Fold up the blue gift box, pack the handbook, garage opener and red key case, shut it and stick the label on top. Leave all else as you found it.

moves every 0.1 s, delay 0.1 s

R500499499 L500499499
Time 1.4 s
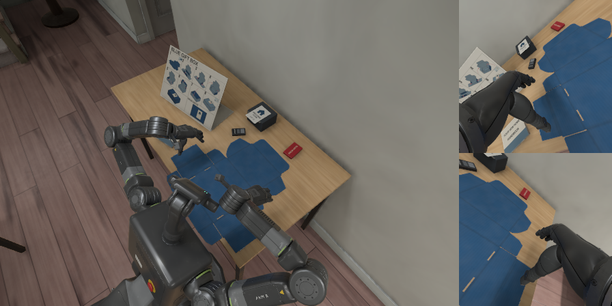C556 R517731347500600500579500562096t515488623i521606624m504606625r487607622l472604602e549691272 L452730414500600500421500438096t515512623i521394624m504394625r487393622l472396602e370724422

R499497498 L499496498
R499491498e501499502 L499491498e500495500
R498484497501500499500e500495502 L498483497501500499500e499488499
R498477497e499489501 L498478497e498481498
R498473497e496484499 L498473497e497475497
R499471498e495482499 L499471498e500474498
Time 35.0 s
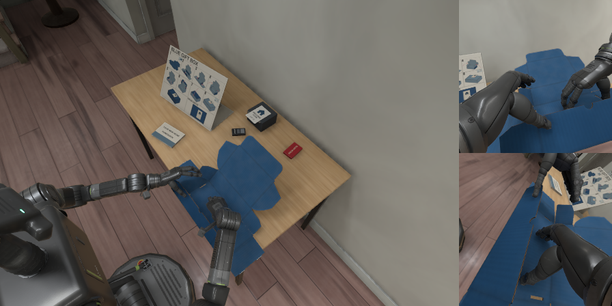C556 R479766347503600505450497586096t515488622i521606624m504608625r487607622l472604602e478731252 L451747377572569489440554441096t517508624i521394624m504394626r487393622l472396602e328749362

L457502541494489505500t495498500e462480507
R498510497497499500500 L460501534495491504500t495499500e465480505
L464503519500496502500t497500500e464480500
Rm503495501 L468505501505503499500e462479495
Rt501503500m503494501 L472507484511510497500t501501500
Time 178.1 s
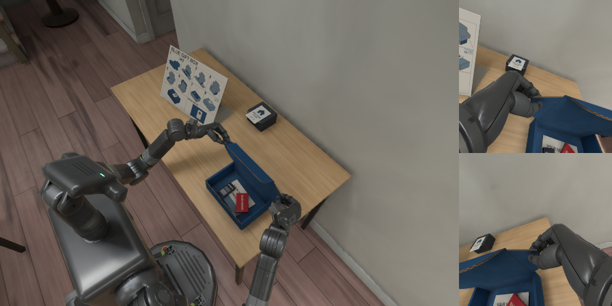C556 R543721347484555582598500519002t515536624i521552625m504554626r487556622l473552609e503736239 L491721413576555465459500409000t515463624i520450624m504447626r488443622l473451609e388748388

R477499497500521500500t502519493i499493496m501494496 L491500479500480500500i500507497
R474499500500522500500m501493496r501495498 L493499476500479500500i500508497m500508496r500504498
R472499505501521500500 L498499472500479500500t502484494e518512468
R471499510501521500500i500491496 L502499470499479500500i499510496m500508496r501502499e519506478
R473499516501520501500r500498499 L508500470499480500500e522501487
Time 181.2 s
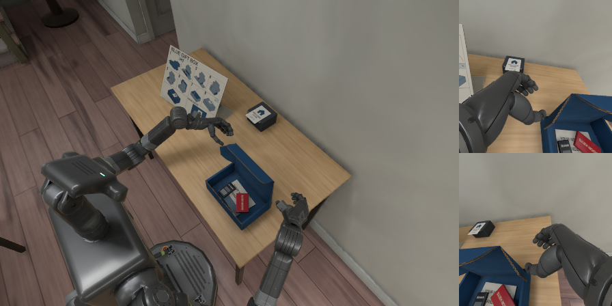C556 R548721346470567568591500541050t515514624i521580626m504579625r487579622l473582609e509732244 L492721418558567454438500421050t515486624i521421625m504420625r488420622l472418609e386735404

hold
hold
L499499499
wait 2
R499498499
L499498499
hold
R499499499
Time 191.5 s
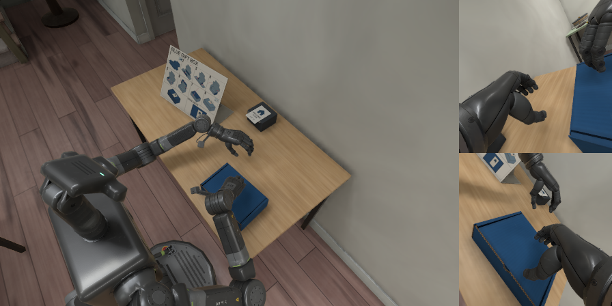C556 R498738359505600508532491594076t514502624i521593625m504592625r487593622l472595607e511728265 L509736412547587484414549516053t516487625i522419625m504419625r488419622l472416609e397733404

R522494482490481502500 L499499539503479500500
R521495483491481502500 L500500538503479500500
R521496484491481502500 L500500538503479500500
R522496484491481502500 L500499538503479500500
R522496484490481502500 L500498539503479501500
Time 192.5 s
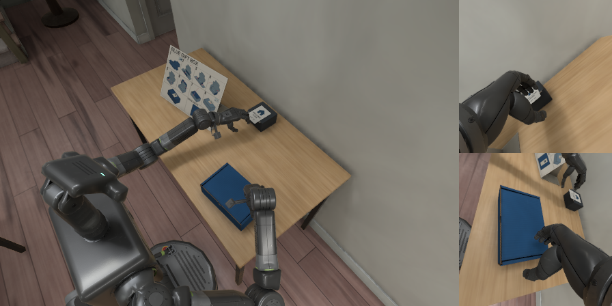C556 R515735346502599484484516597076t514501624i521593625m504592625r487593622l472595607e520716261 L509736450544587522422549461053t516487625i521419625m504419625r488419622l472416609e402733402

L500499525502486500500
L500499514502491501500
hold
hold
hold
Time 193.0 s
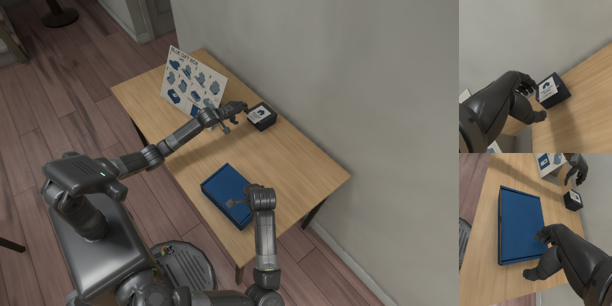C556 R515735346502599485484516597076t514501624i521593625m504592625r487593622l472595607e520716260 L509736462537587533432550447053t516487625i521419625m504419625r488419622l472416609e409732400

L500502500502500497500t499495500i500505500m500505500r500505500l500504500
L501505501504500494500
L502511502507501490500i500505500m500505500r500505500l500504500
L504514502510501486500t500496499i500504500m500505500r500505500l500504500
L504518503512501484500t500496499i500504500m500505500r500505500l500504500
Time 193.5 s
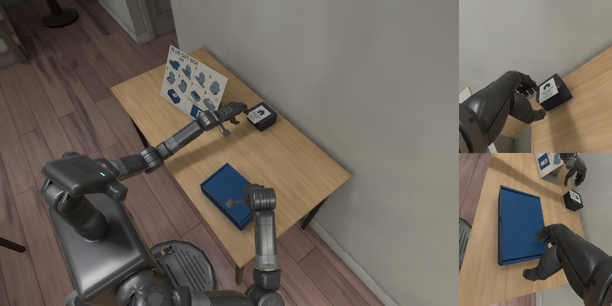C556 R515735346502599485484516597076t514501624i521593625m504592625r487593622l472595607e520716260 L510738463543582538435557450045t515483625i521424625m504424625r488423622l472420609e407735398

L504519503512500484500t500496500i500504500m500505500r500505500l500504500
L504519504512500484500t500497500i500504500m500505500r500505500l500504500
L506518503512501485500t500497500i500504500m500505500r500505500l501504500
L508514505510501487500t500496500i500504500m500505500r500506500l501504500
L510509507507500491500i500504500m500505500r500506500l500505500
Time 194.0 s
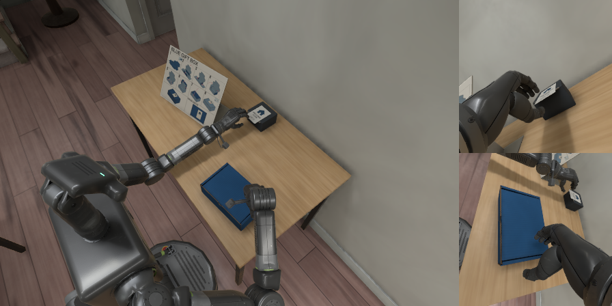C556 R515735346502599485484516597076t514501624i521593625m504592625r487593622l472595607e520716260 L513747466562559551453581464032t515478624i521430625m504432625r488431622l472426609e408743388

L513504509504500495500t500497500i500504500m500505500r500506500
L515501510502500498500t500496500i500504500m500505500r500506500l500505500
L514498510t500496500i500504500m500505500r500506500l500505500
L511498508t500496500i500504500m500505500r500506500l500506500
L506499504t500496500i500504500m500505500r500506500l500506500
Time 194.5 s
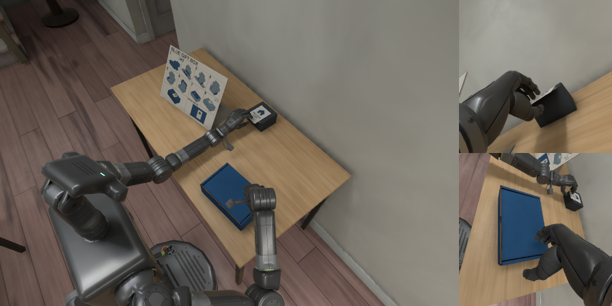C556 R515735346502599485484516597076t514501624i521593625m504592625r487593622l472595607e520716260 L520750470567550555460587470020t515473624i521436625m504439625r488440622l472433610e418737388

Lt500496500i500504500m500505500r500506500l500506500
Lt500496500i500504500m500505500r500505500l500506500
L499498500t500496500i500504500m500505500l500506500
Lt500496500i500504500m500504500l501506500
Lt500495500i500504500m500500499
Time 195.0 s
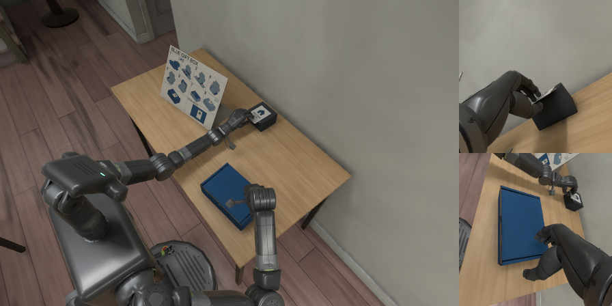C556 R515735346502599485484516597076t514501624i521593625m504592625r487593622l472595607e520716260 L522749471567550555460587470008t515467624i521442625m504446626r488448622l472443610e421734389

Lt500495500i500504500m500499499
L499499499t500495500i500505500
L499497499t500499500i500501500m500501500r500501499l500502500
L500495500t500492497i499503498m500503499r500502499
L500490500t501485494i499507496m500505498
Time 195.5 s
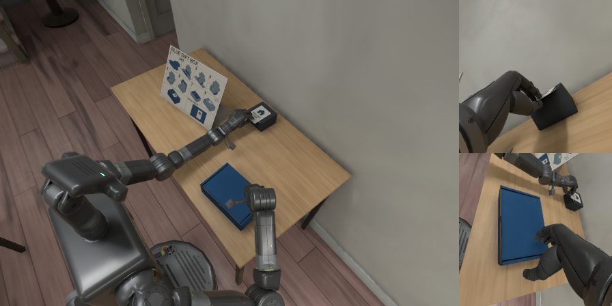C556 R515735346502599485484516597076t514501624i521593625m504592625r487593622l472595607e520716260 L522749471567550555460587470002t515463625i522446626m504446625r488449622l473447610e420735389

L500485500t502481492i499509496m500505498r500502499
L500483500m500505498r500503499
L501481500t502484494i499509497m501506498l500501500
L502476501t502485494m501506497
L503473502t502486495i499510496
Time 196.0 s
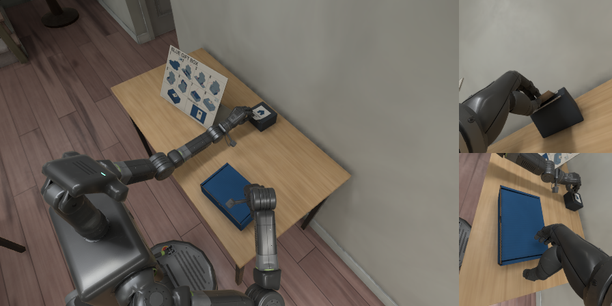C556 R515735346502599485484516597076t514501624i521593625m504592625r487593622l472595607e520716260 L522744472567550555460586470000t515458623i521447625m504448625r487451621l473449610e420734390

L504470504
L505468504
L506464504
L506463504
L505469504
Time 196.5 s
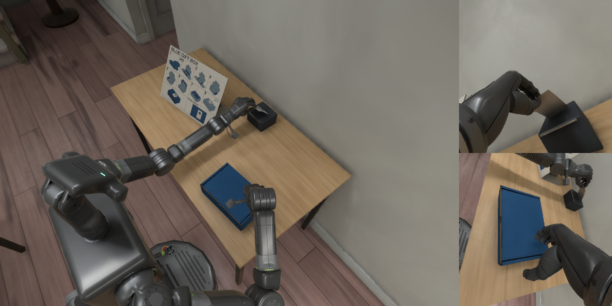C556 R515735346502599485484516597076t514501624i521593625m504592625r487593622l472595607e520716260 L525729474567550555460587470000t515458623i521447625m504448625r488452621l473450610e421731394

L504477502
L502488501
L500495500
hold
hold
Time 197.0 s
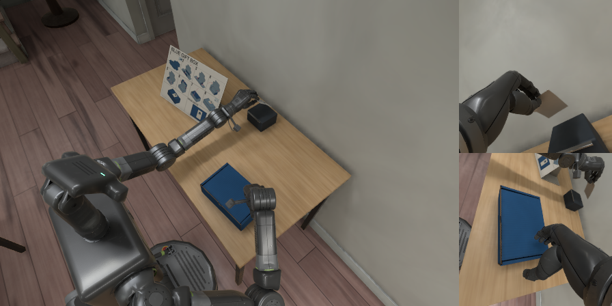C556 R515735346502599485484516597076t514501624i521593625m504592625r487593622l472595607e520716260 L527720475567550555460586470000t515458623i521447625m504448625r488452621l473450610e422727397

hold
hold
Lt501487495m500506497 B494494505
B483484513
B471473522
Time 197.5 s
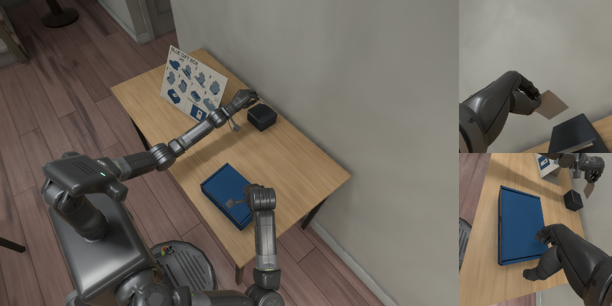C556 R515736346502599484484516597076t514501624i521593625m504592625r487593622l472595607e520716260 L526721476567550555460586470000t515458623i521447625m504448625r488452621l473450610e421727396

B464466527
B461462530
B462463529
B469470524
B479479517
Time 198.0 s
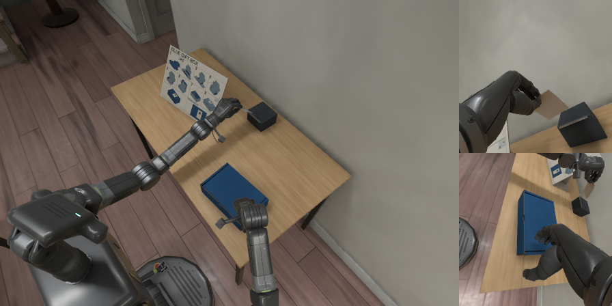C556 R505735330504599485474515595076t514501624i521593625m504592625r487593622l472595607e519716246 L504719460561550561463587467000t515458623i521447625m504448625r488452621l473450610e408727372

B491491508
R499500504
hold
hold
hold
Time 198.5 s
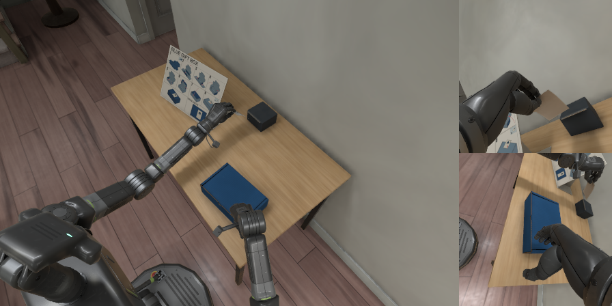C556 R503735327504599485471516595076t514501624i521593625m504592625r487593622l472595607e519716243 L498721457559550563464586465000t515458623i521447625m504448625r488452621l473450610e404726365

hold
L499497497
hold
hold
hold
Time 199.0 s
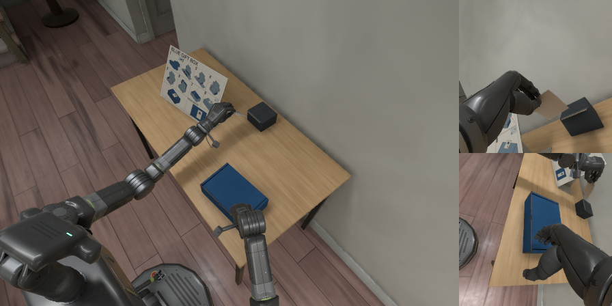C556 R503735326504599485472516595076t514501624i521593625m504592625r487593622l472595607e519716242 L498720456559550563464587465000t515458623i521447625m504448625r488452621l473450610e404727364

hold
Rt501505500i500496500m500498500r500498500l500492502 L499498489
Rt501510500i500490500m500492500r500493500l500486502 L499498477
Rt501514500i500486500m500488500r500488500l500484502 L499498459500501500500
Rt500514500i500487500m500488500r500488500l500494500 L499497447
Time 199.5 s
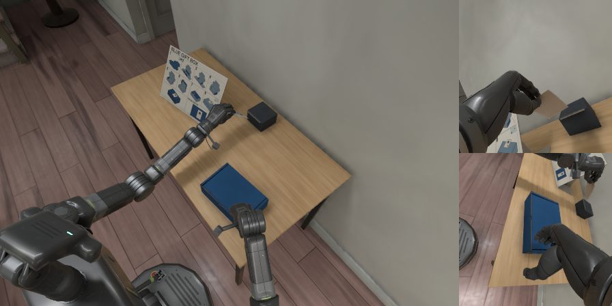C556 R503735327504599485471516595064t515507624i521586625m504588625r487589622l472584609e519716242 L498720451559550563464586465000t515458623i521447625m504448625r488452621l473450610e403733359

Ri500494500m500489500r500488500l500495500 L498497439501501500500
Rt500503500i500495500m500495500r500495500 L498496437t500488495
Rt500502500m500496500r500495500 L498496437501501501500
Ri500499500m499500500 L498497438
Rt500508500i500496500m500498500 L498497438e493519463
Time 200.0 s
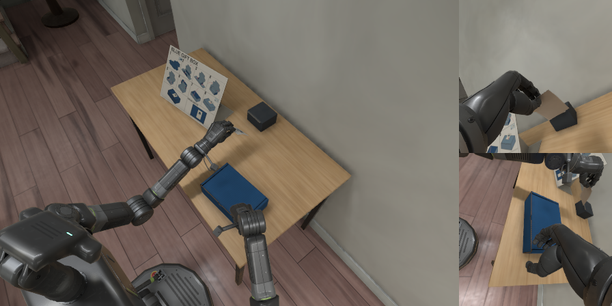C556 R503735326504599485471516595042t515518624i521575625m504575625r487576622l473577609e519716242 L498719421560550563463587467000t515458623i521447625m504448625r488452621l473450610e402748338

Rt500500501i501500500m500499500 L499497437500501500500e488516470
Rt500507500i500496500m500497500 L499497438e484514477
Rt500497500i500501500m500499500 L499498438500502500500e485512481
Rm500501500 L498497437e484510484
R500499501m500501500 L498497438e485507489
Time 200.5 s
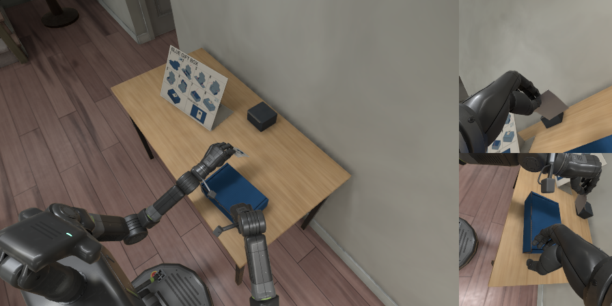C556 R503735326504599485471516595035t515522624i521573625m504573625r487575622l473577609e519716242 L497718391561550562462587467000t515458623i521447625m504448625r488452621l473450610e395755326

R504499508500501500500 L498498441500501500500e486505495
R510499517500502500500 L498502446e486504502
R520499531500503500500 L496513463e483503508
R528498543500504499500 L494524479500501500500e478502512
R532499550500505499500 L492530491e477502513
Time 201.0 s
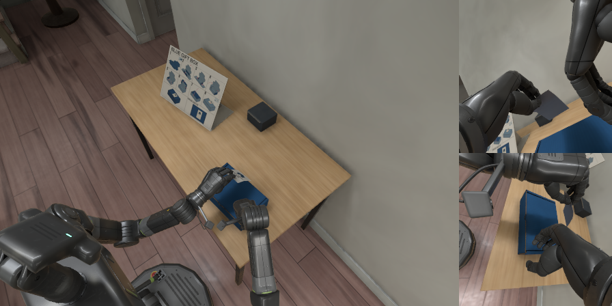C556 R509735335503599485474516595039t515519624i521574625m504574625r487574622l473577609e518713251 L496720366561550561462587468000t515458623i521447625m504448625r488452621l473450610e387757326

R530498548501505499500 L491528493e478501512
R519499531 L491524493e482500511
R507498512 L492520492e484498512
L492520492e486498512
L493518493e489499506
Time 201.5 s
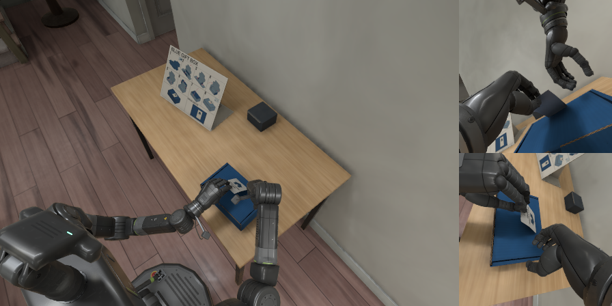C556 R518736351503599484479516597039t515519624i521574625m504574625r487574622l473577609e516708262 L493732363562550561462587468000t515458623i521447625m504448625r488452621l473450610e379757331

L494518495
L494517495
L495515495
L496511496t500488495m501507496
hold
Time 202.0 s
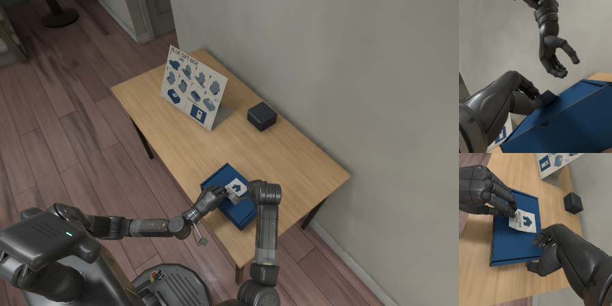C556 R518735350503599485479515597039t515519624i521574625m504574625r487574622l473577609e516708262 L490741360562550561462587468000t515458623i521447625m504448625r488452621l473450610e374757330

hold
Li499511495l500501500
hold
hold
R498499501500499500500
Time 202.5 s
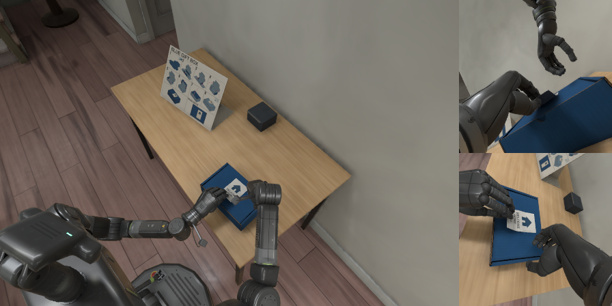C556 R518735350503599485479515597039t515519624i521574625m504574625r487574622l473577609e516708262 L490743359562550561461587468000t515459623i520448625m505448625r488452621l473450610e373757330

R493501511500494500500
R486503522500488500500
R480505532500483500500
R477507535500482500500
R476511530500485500500
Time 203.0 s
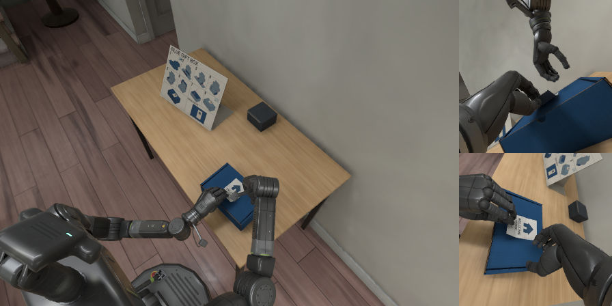C556 R514737358505599486466515593039t515519624i521574625m504574625r487574622l473577609e512706270 L490743359562550561461587468000t515459623i520448625m505449625r488452621l473451610e373757330

R478514521500490500500
R485516510
R492516503 L499499499
R497514500
R499509499
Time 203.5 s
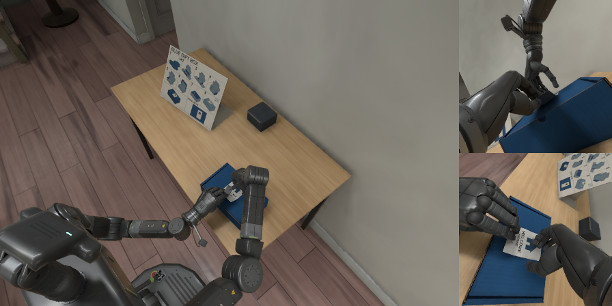C556 R506744367507599486452516587039t515519624i521574625m504574625r487574622l473577609e505706280 L490743359562550561461587468000t515459623i520448625m505449625r488452621l473451610e373757330

R499504499
hold
Ri500502501
Rm500502501
Ri501503501
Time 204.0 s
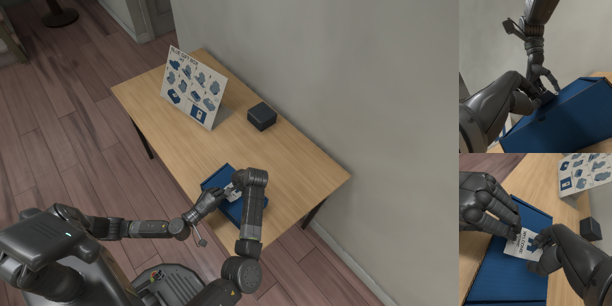C556 R505746367507599487452515587038t515519624i521572625m504573625r487574622l473577609e504707279 L490743359562550561461587468000t515459623i520448625m505449625r488452621l473451610e373757330

Lt501493498i500505498m500504498
Ri501504501 Lt500499500i500499500m500501500
Rm500502501 Lt500501500m500499500r500499500l500499500
Lt500502500i500498500m500498500r500498500l500498500
Ri500505501 Lt500502500i500498500m500498500r500497500l500497500
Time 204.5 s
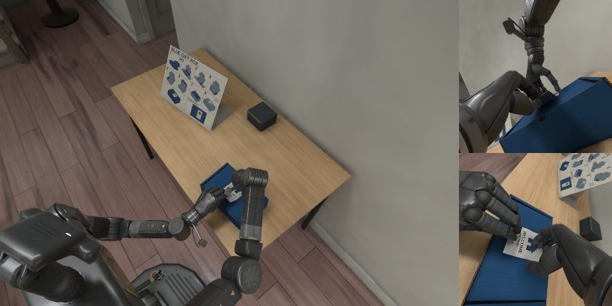C556 R505746367507599487452515587038t515520624i521572625m504573625r487574622l473577609e504707279 L490743359562550561461587468000t515460624i520447625m505448625r488452621l473450610e373757330

Rm500502501 Lt500503500i500497500m500497500r500496500l500496500
Rm500503501 Lt500510500i500491500m500490500r500488500l499489500
Lt500512500i501491501m500490500r500491500l500485500
Ri501505501 Lt500512500m499492500r500490501l500489500
Ri501506501 Lt500509500r500493501l501493500
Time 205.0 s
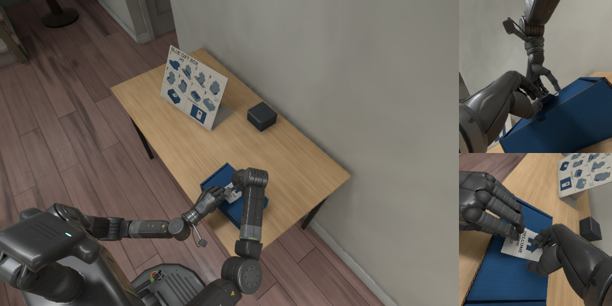C556 R506746367507599487452515587039t515520624i521573625m504574625r487574622l473577609e504707279 L490743359562550561461587468019t515471624i520438625m505437625r488441621l472437610e373757330

Li500498500
Li500499500
Lt500501501
Lt500499501
Ri500507500
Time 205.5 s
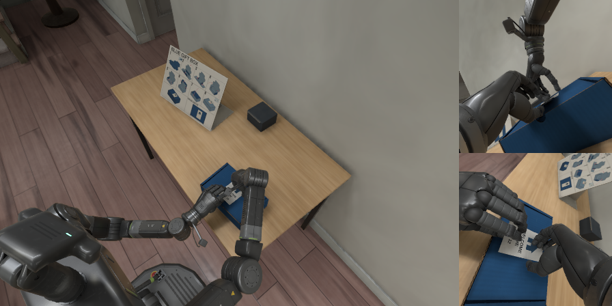C556 R506746367507599487452515587039t515520624i521573626m504574625r487574622l473577609e504707279 L490743359562550561462587468027t515477624i521435625m504435625r488435621l473433610e374757330

L498499498t500497500
L494499495t500497500
L487498488t500497500
R500503499499500499500i500505501m500503501 L482497482
L479497479t500499500
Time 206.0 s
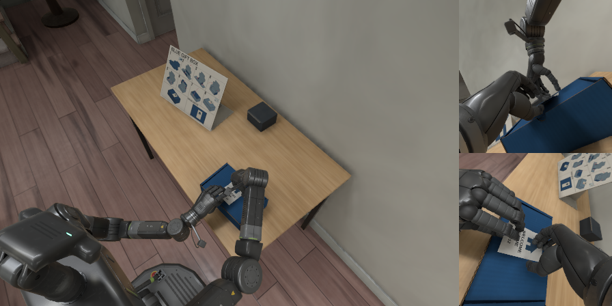C556 R505746367507599487452514587040t515520624i521575625m504574625r487574622l473577609e504707279 L488743358562550561462587468023t515473625i521435625m504435625r488435621l473433610e372758329

R501504498499500499500 L482497482
Ri499503501 L486497486e489501496
L491497490
Lt500499499
Rm500501500
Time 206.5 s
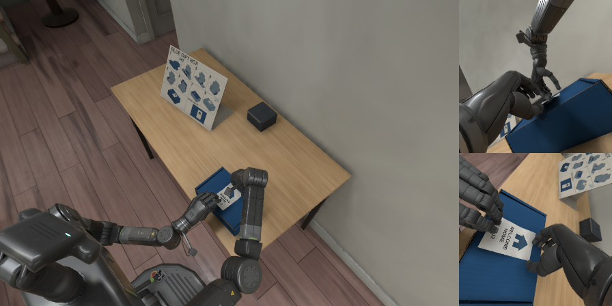C556 R505745367507599488452514586041t515520624i521575626m504575626r487574622l473577609e504707280 L481742351562550561462587468022t515472625i521435625m504435625r488435621l473433610e366758326

Rm499500500
Ri499502500
Rm500499500 L500500500
hold
hold
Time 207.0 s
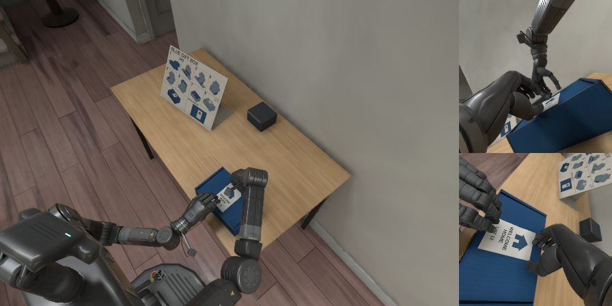C556 R505745367507599488452514586041t515519624i521575625m504575626r487574622l473577609e504707280 L481742351562550561462587468021t515471624i521435625m504435625r488435621l473433610e365759326

Ri499502501 L501500500
Rm500499500
Ri499501501
hold
hold
R501501497i500501500 L498501498499502502500
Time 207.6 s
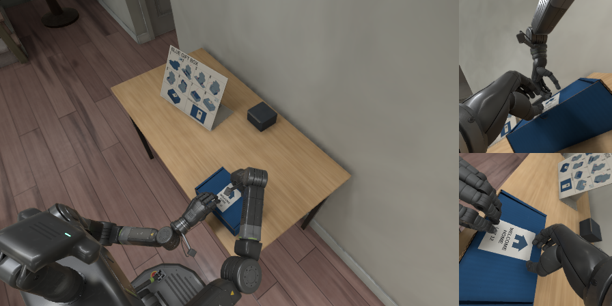C556 R505745368507599488452514586040t515519624i521575626m504574626r487574622l473577609e504707280 L481742351562550561462587468021t515471624i521435625m504435625r488435621l473433610e365759326

R500498495499502499500 L495503495498506503500
R495494491 L490505491496510505500
R490490487499502499500 L486506488494514507500
R484492483i500499499 L483506485493516508500
R482498482 L482507485493517508500
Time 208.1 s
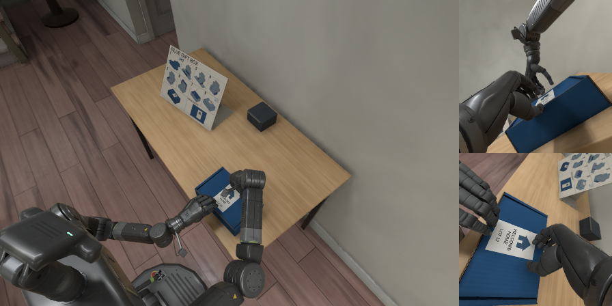C556 R502743363508599486454516587040t515519624i521575626m504574626r487574622l473577609e507709275 L476745346566560545448580470021t515471624i521435625m504435625r488435621l473433610e356755332

R487506486i500499500 L484510485493517508500
R494510493500500501500 L487514488493516507500
R499508498 L494522495495510505500e486487518
R498503498 L501528502498505502500e494496504
R492501492 L505522504e500501497
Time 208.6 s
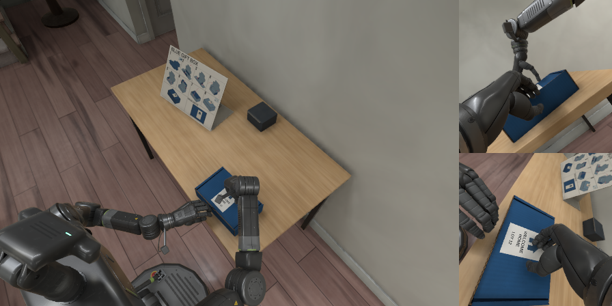C556 R498746360507599487454515587039t515519624i521574626m504574625r487574622l473577609e507713272 L471753341567569526435572475021t515471624i521435625m504435625r488435621l473433610e348749342

R485502485 L505510503
R479502479m500501500 L503500501
R475502476i501501500e505511482 L501499500
R474499476
R478496481
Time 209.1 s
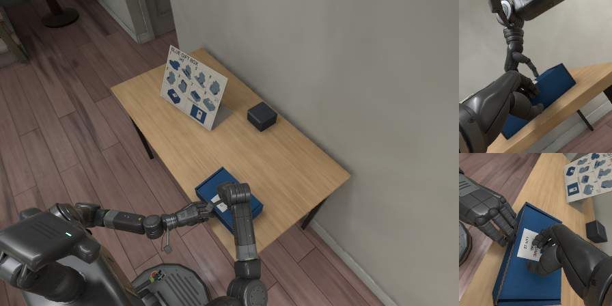C556 R488746351507599487454515587040t515519624i521574625m504574625r487574622l473577609e509718265 L473757342568569525435572475021t515471624i521435625m504435625r488435621l473433610e348750342

R494491501502500501500
R512488523506500503500
R527491539509500505500
R532497542509500505500
R529505535508500504500
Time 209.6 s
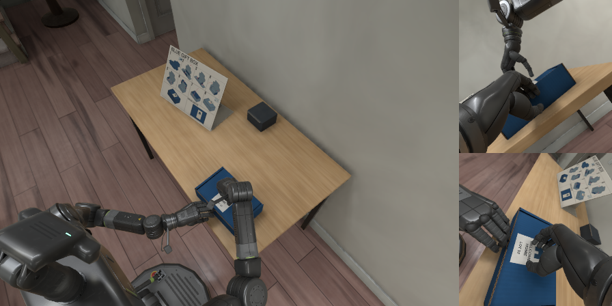C556 R494743361502600496453505588040t515519624i521574625m504574625r487574622l473577609e507716270 L473757342568569525435572476021t515471624i521435625m504435625r488435621l473433610e348750342

R520509525507500503500
R504511507
R490509492
R480505481
R476503476
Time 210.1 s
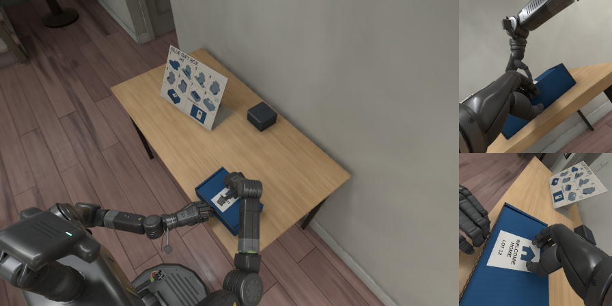C556 R496747366499600502453498588040t514520624i521574625m504574625r487574622l473577609e505717271 L473757342568569525435572476021t515471624i521435625m504435625r488435621l473433610e348750342

R473503474
R473502474
R474500474t502499501
R478497477
R488489484
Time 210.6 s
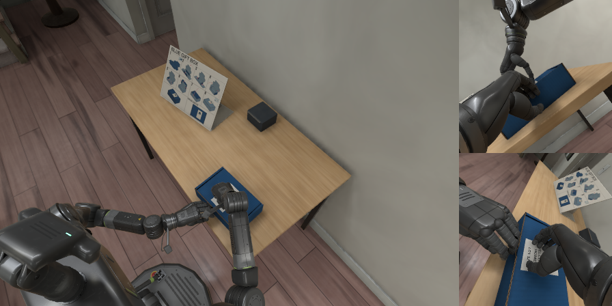C556 R484747354500600502453498588040t515520624i521574625m504574625r487574622l473577609e507724262 L473757342568569525435572475021t515471624i521435625m504435625r488435621l473433610e348750342

R498482492 Lr500499501
R503485496
Rt499500500
hold
Lr500500499
hold
R503498497501501500500t500495500i500505500m500505500r500505500l500505500 L498496498t500506500i500493500m500493500r500493499l500494500
